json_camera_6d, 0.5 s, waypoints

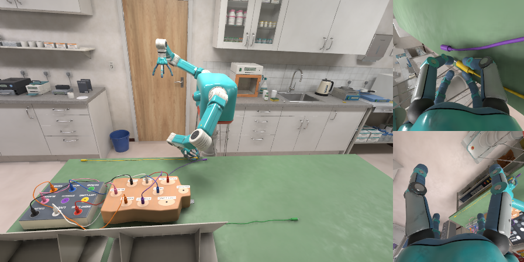R -263 -442 1416, -4 88 47, 9 47 -88, 126, tips 0 -73 123, 72 0 123, 0 72 123, -72 0 123. L -2 180 1279, 71 58 39, -42 80 -43, 27, tips 0 19 122, 21 0 123, 0 -21 123, -19 0 122. Base. Camera 1625, 5 -88 -47
{"right": {"position": [-0.263, -0.442, 1.416], "rotation": [0.995, -0.006, 0.099, 0.091, 0.468, -0.879], "gripper": 0.126, "thumb": [0.000, -0.073, 0.123], "index": [0.072, 0.000, 0.123], "middle": [0.000, 0.072, 0.123], "ring": [-0.072, 0.000, 0.123]}, "left": {"position": [-0.002, 0.180, 1.279], "rotation": [0.564, -0.144, -0.813, -0.417, 0.800, -0.430], "gripper": 0.027, "thumb": [0.000, 0.019, 0.122], "index": [0.021, 0.000, 0.123], "middle": [0.000, -0.021, 0.123], "ring": [-0.019, 0.000, 0.122]}, "base": [0.000, 0.000, 0.000]}

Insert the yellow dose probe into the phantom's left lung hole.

{"right": {"position": [-0.263, -0.442, 1.416], "rotation": [0.995, -0.007, 0.099, 0.091, 0.468, -0.879], "gripper": 0.126, "thumb": [0.000, -0.073, 0.123], "index": [0.072, 0.000, 0.123], "middle": [0.000, 0.072, 0.123], "ring": [-0.072, 0.000, 0.123]}, "left": {"position": [-0.005, 0.187, 1.282], "rotation": [0.566, -0.143, -0.812, -0.418, 0.799, -0.432], "gripper": 0.020, "thumb": [0.000, 0.020, 0.123], "index": [0.012, 0.000, 0.123], "middle": [0.000, -0.012, 0.123], "ring": [-0.020, 0.000, 0.123]}, "base": [0.000, 0.000, 0.000]}
